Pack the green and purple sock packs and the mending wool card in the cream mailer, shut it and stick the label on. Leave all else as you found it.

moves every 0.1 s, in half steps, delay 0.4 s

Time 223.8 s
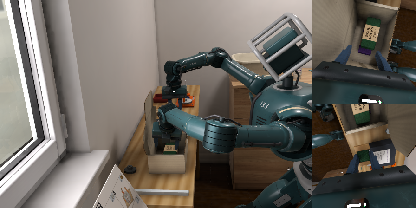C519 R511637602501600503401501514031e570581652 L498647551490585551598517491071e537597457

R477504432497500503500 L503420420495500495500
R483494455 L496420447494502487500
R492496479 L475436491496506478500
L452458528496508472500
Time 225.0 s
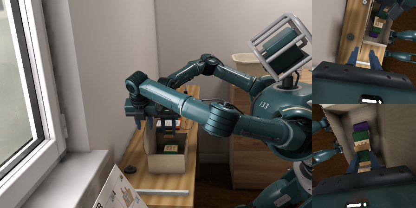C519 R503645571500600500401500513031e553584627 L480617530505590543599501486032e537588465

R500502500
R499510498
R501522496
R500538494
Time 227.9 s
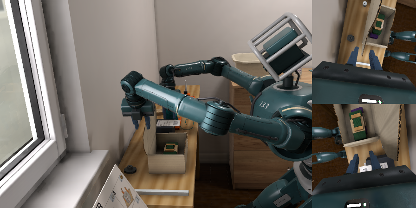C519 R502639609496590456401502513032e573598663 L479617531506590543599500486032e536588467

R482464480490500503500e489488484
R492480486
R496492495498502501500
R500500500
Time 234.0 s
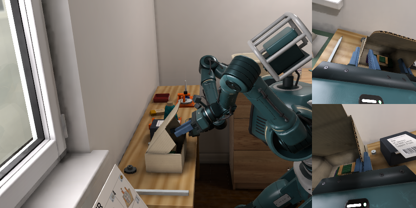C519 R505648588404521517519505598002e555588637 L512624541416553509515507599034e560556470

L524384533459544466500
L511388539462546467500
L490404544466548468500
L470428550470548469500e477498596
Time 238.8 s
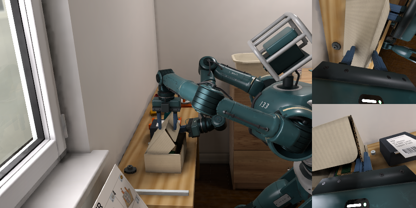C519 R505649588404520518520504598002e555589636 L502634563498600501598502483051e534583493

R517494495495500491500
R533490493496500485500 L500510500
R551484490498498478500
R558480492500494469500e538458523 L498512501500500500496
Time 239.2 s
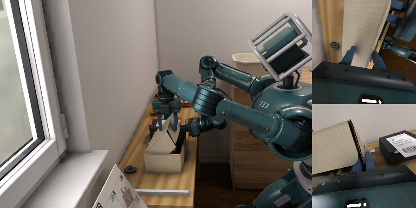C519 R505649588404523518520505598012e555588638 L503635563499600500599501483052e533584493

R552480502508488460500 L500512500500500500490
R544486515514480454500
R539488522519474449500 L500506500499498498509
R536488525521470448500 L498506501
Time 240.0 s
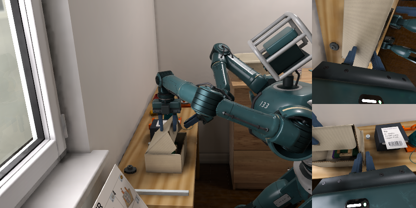C519 R522643591424564510500485599012e576575654 L503636563500600500599500483052e533584493

R508498506505494488500 L502504499500500500496
hold
hold
R500500500
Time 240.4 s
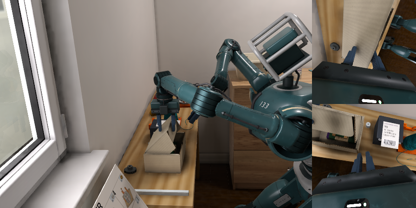C519 R527641595441580506479477595012e585573659 L501636563500600500599500483043e533585494

hold
hold
hold
L500500500500500500500
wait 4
R493494506499492502500 L504506499502500508500
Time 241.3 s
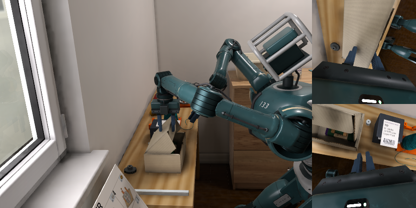C519 R528640596443582507478477595012e586573659 L501636563500600500599500483041e533584494

R487488512498482507514 L508514498502500516500
R479484522499466511500 L514522498505500526500
R473484530500454516500 L516530498507500531500
R470490540502446522500 L518534497506500536500
R473500543505442526500 L516536498506500536500
R477508544511442530500 L512534499505500534500
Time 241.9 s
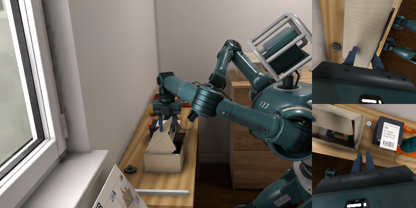C519 R526639598440580501470476593018e591578665 L502637563492600502598508483041e534583490

R483514544512444534500e575604539 L510530499505500526500
R491518542515448537500e576600528 L511522501501500504500
R497522542516452541500 L511514503498502484538
R503522534516458541500 L515508500495502474500
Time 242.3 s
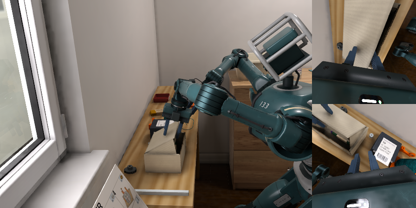C519 R520637606432571479442467574026e606596678 L505644562466594506592535484041e536579485

R507524531516460541500 L518508499494502472500
R508522527517468537500 L518512499495500474500
R506522523515474533500 L518514497497500480500
R507520519513478532500 L514512498498500486500
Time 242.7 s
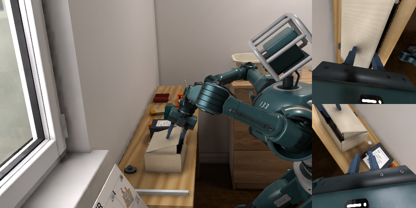C519 R519641615426555460432443547026e621614682 L507647562463593507591537484042e536580485

R509520516512480530500 L510510497497500490500
R509518516512482530500 L508508498498500492500
R507520517512484530500 L504508499
R507518517512486530500e519520495 L504510499
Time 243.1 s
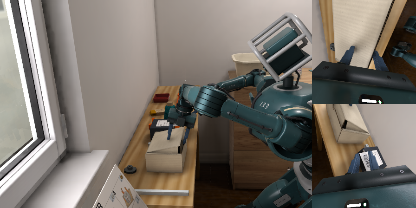C519 R520646621425541449441423525026e631621681 L511648562476597505595525483064e534582486

R508518512511488526500e513520494 L504514499
R507514510510490520500e509516495 L504516499
R504508505505494511500 L502520501
L502520501
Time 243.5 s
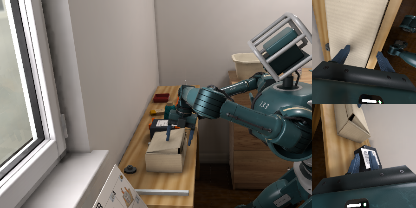C519 R522650624424531443454412513026e634624681 L512650562479598504596521483080e534583486

L502518499e499502504
L502514499
R500500500
hold
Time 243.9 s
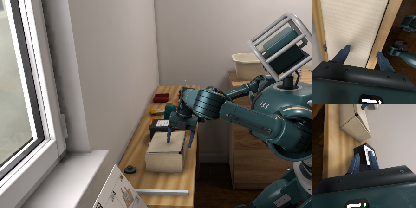C519 R524653626424524439466406505026e637628680 L512653562479598504596521483080e533584486

hold
hold
R492504502501502496500 L502500499
R486506502501506489500 L500488500
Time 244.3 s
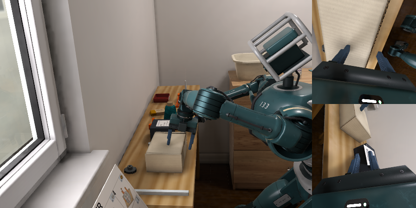C519 R524653626424524439466406505026e637628680 L512654562478597504596522483080e534584486

R475508501501510483500 L493466496503502495500
R470510498503512482500 L481448491509502493460
R468506497503508487500 L455446479520504490460
R470500496500504494500 L429454470530506488460
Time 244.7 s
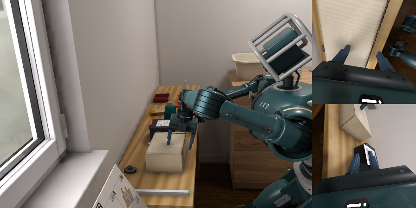C519 R522654626424527441463407505026e635625680 L512654562479598503596521483079e534583486

R476492496 L411468458536506486460
R484486496 L409480457534506486460
R491486498 L423488463524504491460
R494490500500500500474 L445492474515502496460
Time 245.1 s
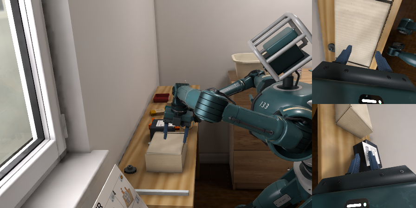C519 R516655626424535445455411506026e626619682 L504643558485597517597517483061e534586476

R498494501 L471496487508500498466
L491500496502500499500
L500500500
hold
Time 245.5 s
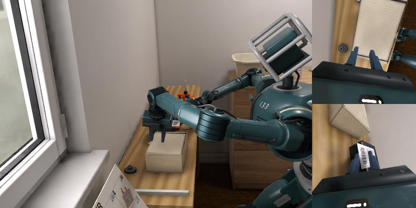C519 R513652625424535445455411506022e624617682 L488640550493593535598514483025e533594467

hold
hold
hold
R502498499
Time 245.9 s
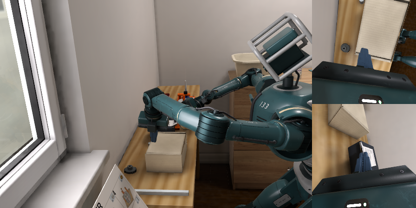C519 R513651625423534446456411506000e624617682 L487640550494593536598513483000e533595467

R502490499
R502472499
R504456499
R506438498
R507432494
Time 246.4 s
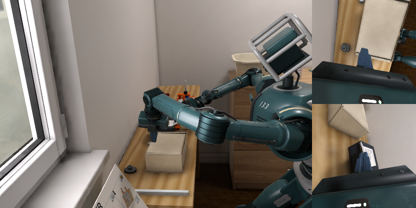C519 R513651625424535446455411506000e624617682 L487640550493593536598513483000e533595467

R502436479
R497450459
R490466434
R487480416500500500500
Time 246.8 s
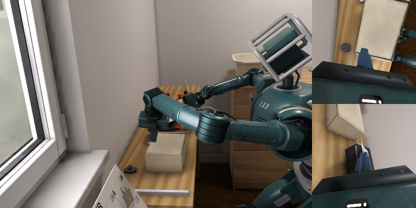C519 R514641625423535446455411506000e627618682 L487640550493593536598514483000e533595467

R484492405501502498500e422466497
R483496401e410472490
R482500399e402482484
R482498399500502500500e395488475
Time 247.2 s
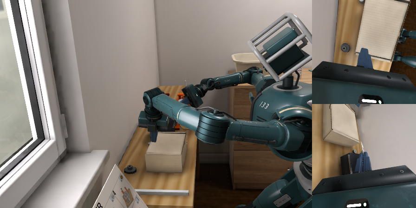C519 R513632615423535446455411506000e619612682 L487640550493593536598514483000e533595467

R482504399500504500500e391492468
R481506402
R483508409501502502500
R486508421
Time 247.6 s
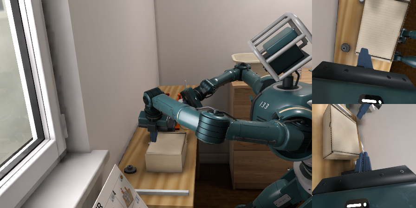C519 R509631594423535447455411506000e599608679 L487640550493593536598514483000e533595467

R489508439500502500500
R493506460e458498470
R497504482
hold
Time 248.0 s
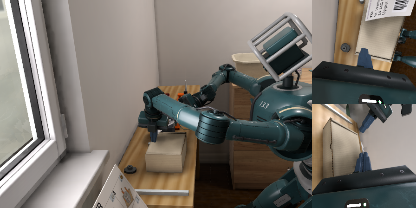C519 R506632574422535448455411508000e578608670 L487640550493593536598514483000e533595467

R500500500
hold
hold
R500508500
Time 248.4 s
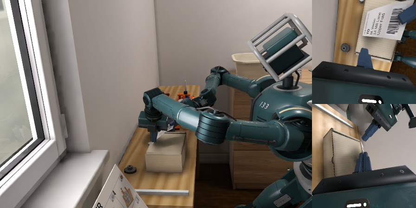C519 R505633566422535449455411508000e573608666 L487640550493593536598513483000e533595467

R502518499
R504528501501500502500
R510534499 L501500502
R514536498501500504500 L501502512
R517534495502500506500 L503506524
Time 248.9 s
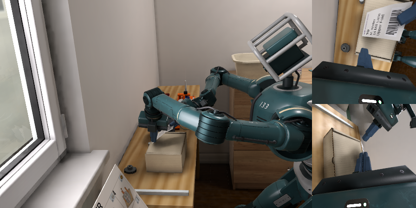C519 R505634566422535449455411508000e572609666 L487640550493593536598514483000e533595467

R515532496502498506500e504564501 L506510538
R514528492501498504500e510604499 L508512543
R511526495501498504500e521630492 L508514550
R509522495500498506500e527624484 L507516556
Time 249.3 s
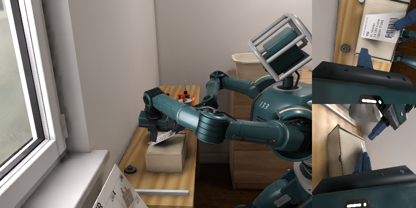C519 R507641566420533449458410508000e572616666 L488640552493593536598513483000e532595469

R504516499e527594484 L509518556
Re516552489 L509522545
R500502500 L506524528
L501526512
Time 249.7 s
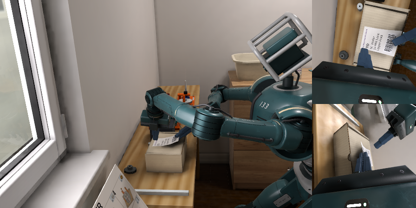C519 R510647565420531448461408507000e576639665 L489643562494593536598513483000e530595477

L499524504
L500522500
L500518500
L500514500
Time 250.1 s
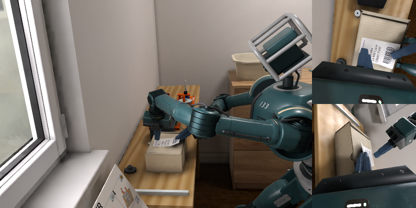C519 R510648565420530448461408507000e578646664 L490648569493593536598513483000e529597482

L500516500
hold
hold
R500500500500500500510
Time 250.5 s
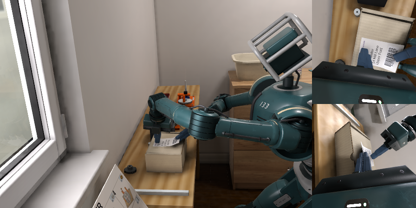C519 R510648565420530449462408507000e578645664 L490650569493593536598514483000e529598482

hold
hold
hold
R501500502
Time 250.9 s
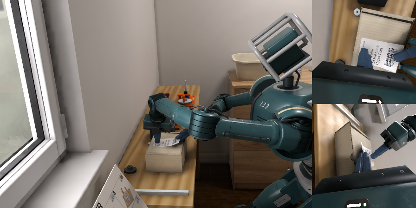C519 R510648565420530449462408507004e578646664 L490650569493593536598514483000e529598482

R503498503
R511496503
R524496506
R532494510500502494540 L502510499
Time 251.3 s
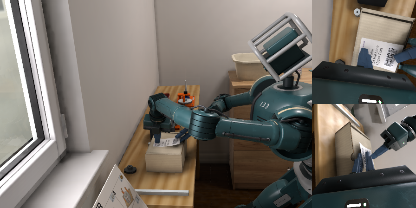C519 R510648565420530448462408507010e578646664 L490650569493593536598514483000e529598482

R534492517498502484500 L502502499
R534486524494500472500 L506492498
R534486532493500458500 L515480496
R532480541492500450540 L528476494
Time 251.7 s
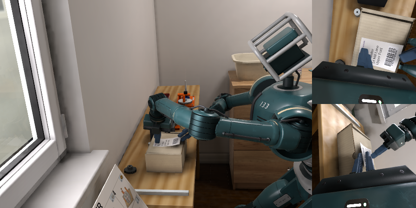C519 R515647567420531449460408507014e580645665 L490650569493593536598514483000e529598482

R531476552492500448538 L540488493
R528474565491500453500 L540506493
R525472576493500460500 L526518495
R524470585495500466500 L512522497
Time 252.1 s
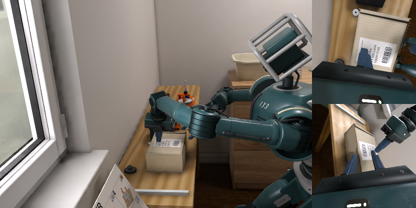C519 R521644573430548447438422511050e584634671 L493647568493593536598514483000e530596480

R523468589493500469500 L504520501
R521470583494500471500 L501512502
R515478562494500479500 L500504500
R508488537496500487500 L502498499
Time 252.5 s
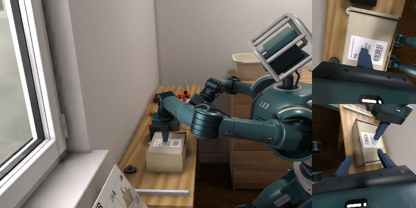C519 R527638588447564445418444514079e597624679 L499650567493593536598514483000e530596477

R505496517 L504486499
L516476498
L534478495
L545492491e511480480
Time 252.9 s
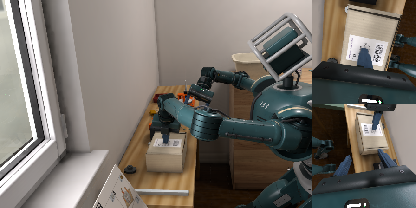C519 R531633602457569442410459516079e607621681 L499650567493593536598514483000e530597477

L538506494
L524516495
L512524497
L506522498
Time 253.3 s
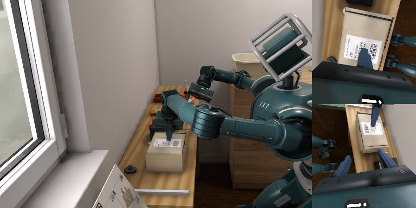C519 R531633602458570442410459516079e607621681 L505647566493593536598514483000e532593474

L502514501
L500506500
hold
hold
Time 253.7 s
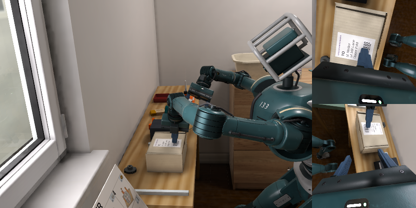C519 R531633602458570442410459516079e607621681 L508651566493593536598514483000e532594473

hold
L500498500
L499486498500500500540
L503468489500500500540
L505454474500500500540
L509446450500500500540
L513444428500500500540
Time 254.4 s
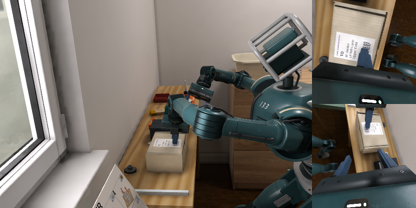C519 R531633602458570442410459516079e607621681 L509651566493593536598514483000e532594473

L517446412500500500540
L519448403500500500540
L518452408500500500536e547494423
L516458415e546496433
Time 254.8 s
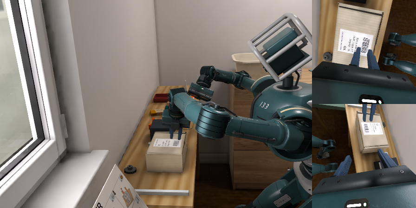C519 R531633602458570442410459516079e607621681 L510641558493593536598514483030e536590464

L513468436
L509480458
L503490481
hold
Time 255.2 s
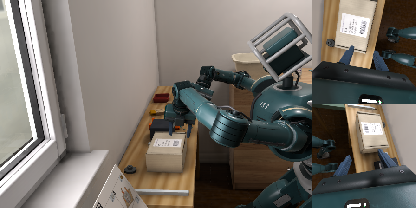C519 R531633602458570442410459516079e607620681 L514630539492593537598515483066e546590447

L500500500
hold
hold
hold
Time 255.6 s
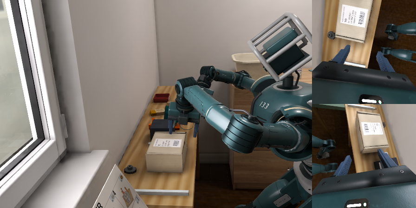C519 R531633602458570442410459516079e607620681 L515627531493593536598514483079e549590443

hold
hold
hold
hold
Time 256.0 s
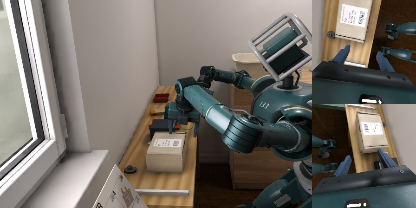C519 R531633602458570442410459516079e607620681 L515627531493593536598514483079e549590443

hold
hold
hold
hold
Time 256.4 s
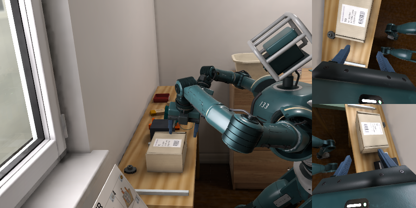C519 R531633602458570442410459516079e607620681 L515627531493593536598514483079e549590443

done
